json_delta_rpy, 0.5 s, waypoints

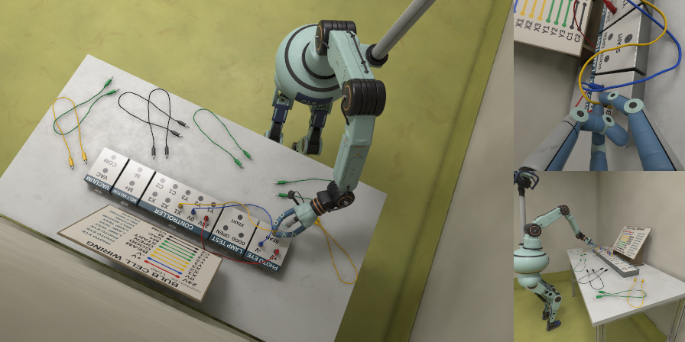R 619 -115 99, 50 -72 -48, -28 39 -88, 14, tips 0 27 100, 9 2 146, -9 2 146. Base. Camera 881 -323 1531, -31 8 -95, -9 99 11

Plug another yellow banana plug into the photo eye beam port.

{"arm": {"position": {"x": -2.1, "y": 1.2, "z": -20.3}, "rotation": {"roll": 0.0, "pitch": 0.1, "yaw": 0.0}, "grip": 0.00, "thumb": {"thumb_x": 0.0, "thumb_y": 0.1, "thumb_z": -0.1}, "index": {"index_x": -10.0, "index_y": -2.0, "index_z": -4.7}, "middle": {"middle_x": 9.6, "middle_y": -2.3, "middle_z": -4.8}}, "base": {"forward": 0.0, "left": -0.1, "turn_left": 0.0}}
